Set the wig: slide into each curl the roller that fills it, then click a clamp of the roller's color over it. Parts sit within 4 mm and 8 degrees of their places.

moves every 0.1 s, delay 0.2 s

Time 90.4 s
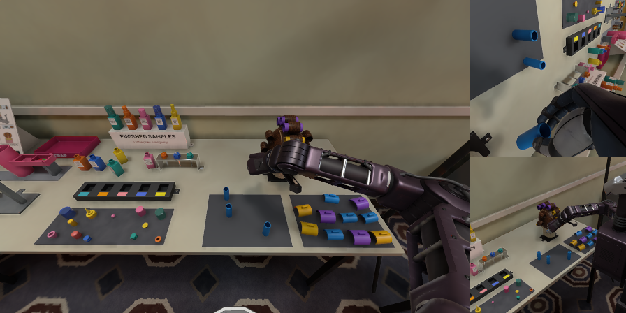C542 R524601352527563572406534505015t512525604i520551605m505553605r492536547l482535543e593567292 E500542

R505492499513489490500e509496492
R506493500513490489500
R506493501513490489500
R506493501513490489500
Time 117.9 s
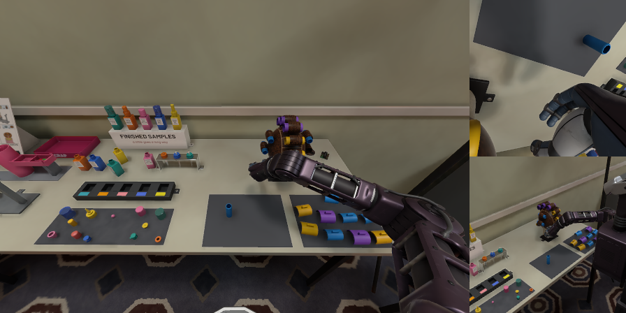C542 R523609360505539592433569474026t512520604i520559605m505559605r492534555l482532549e589580291 E500542

R486504486482506508500l500501501
R485503485482506508500
R485503486483506507500
R484503485483507507500e491496508
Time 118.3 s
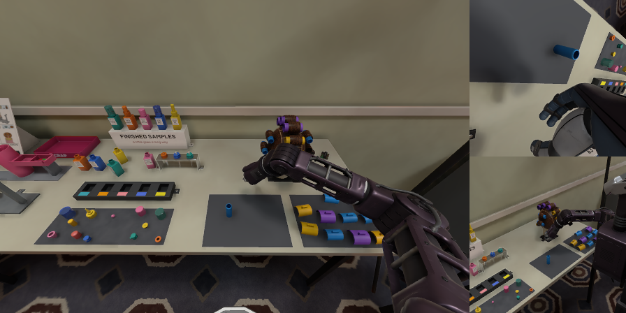C542 R519611355507559581424555466026t512520604i520559606m505559605r492534555l482532550e586580294 E500542

R484503485482507507500e494491508
R484502485482507506500e493492508
R484502485482507506500e493494507
R484502484482507506500e493493507
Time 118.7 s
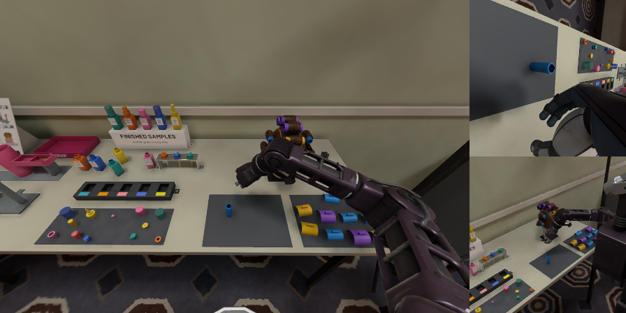C542 R513613348507578562416538462026t512520604i520559606m505559605r492534555l482533550e583578297 E500542

R484502484482507505500
R483501485483507505500
R483501485482508505500e491497506
R483502485482508504500e492495506
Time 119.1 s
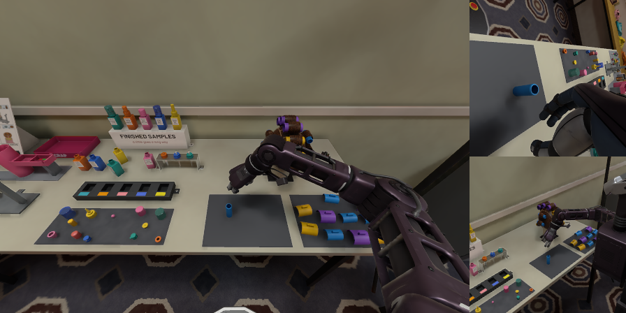C542 R506615341505592540409521463026t512520604i520559606m505559605r492534555l482533550e579576300 E500542

R484503485482507503500
R485506486483506503500
R487509488485505503500
R492511493491503502500
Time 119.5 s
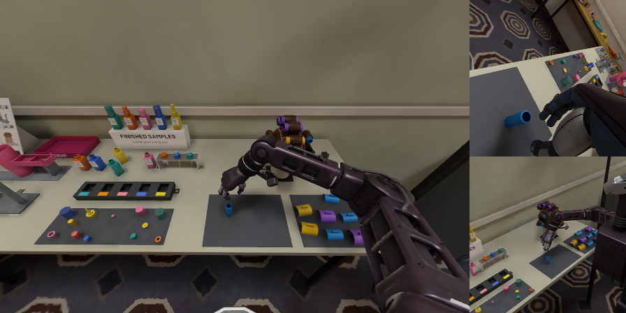C542 R499616333502599511405505471026t512520604i520559606m505559605r492534555l482533550e574577303 E500542

R497510497
R499506499
hold
R499500499
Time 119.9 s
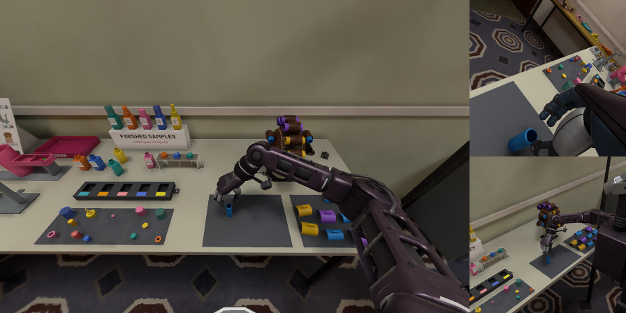C542 R496621331500600500403500474026t512520604i520559606m505559605r492534555l482533550e572580302 E500542

hold
R499501499t500497501i500502500m500502500
R500507499
R500513499t500498500
R500515499500501499500
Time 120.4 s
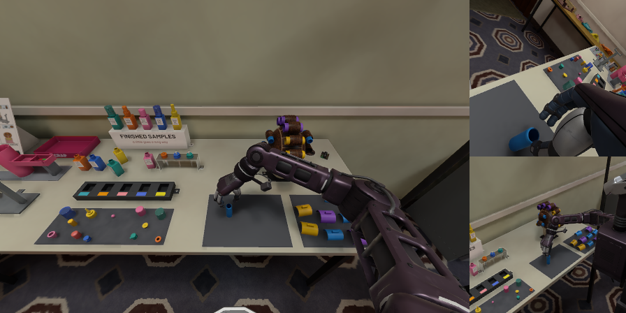C542 R496622331500600500403500474030t512518605i520561606m505560605r492534555l482533550e572580302 E500542

R499513499
R499507499
hold
hold
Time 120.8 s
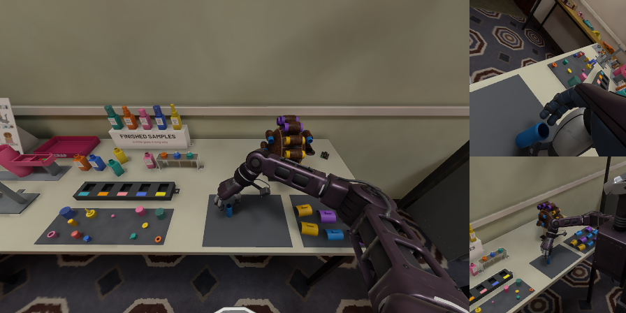C542 R496627331500600500403500475031t512518604i520561606m505561605r492534555l482533550e572583301 E500542

Rt500505500i500493500m500495500
hold
Rt500505500i500493500m500495500
Rt500505500i500493500m500495500
Ri500493500m500495500
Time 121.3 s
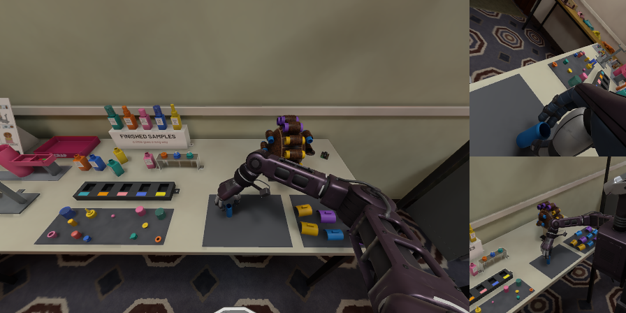C542 R496627331500600500403500475021t512522604i520555606m505557605r492534555l482533550e572583301 E500542

Rt500499500i500498499m500495500
R499500499t501504499i499496498m500499499
Rt501511497i499494498m500498498r500500499l500500499
Rt502517495i499492498m500496497r500500497l500500498
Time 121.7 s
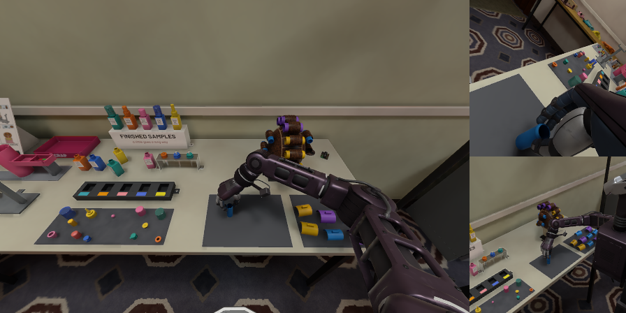C542 R496627331500600500403500475017t512522605i520551606m505552606r492534555l482533550e572583301 E500542

Rt502517495i498491498m500494498l501500498
R499498499i498490497m500493498l501500498
R499490499r500500498l501500498
R500481499501499500500r500500498l500500498
